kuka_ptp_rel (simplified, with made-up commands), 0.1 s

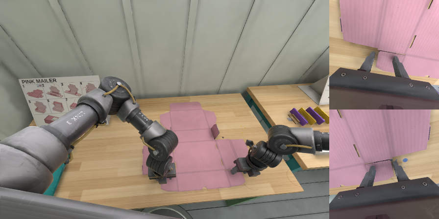R joints 79 48 -123 114 -51 -20 -42, 377 -317 20, -1 7 -100, 21 -98 -7, 50. L joints 76 -1 -123 115 -62 -29 35, 301 39 20, 1 -6 -100, 21 -98 7, 50. Torso joints 822. Base. Head 8 49. Camera 127 10 714, 64 9 -76, 14 -99 0

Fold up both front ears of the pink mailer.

R: PTP_REL {A1 -0.25, A2 -0.29, A3 0.03, A4 -0.10, A5 0.09, A6 -0.17, A7 0.16}
L: PTP_REL {A1 -0.21, A2 -0.22, A3 -0.01, A4 -0.41, A5 0.05, A6 0.02, A7 -0.14}
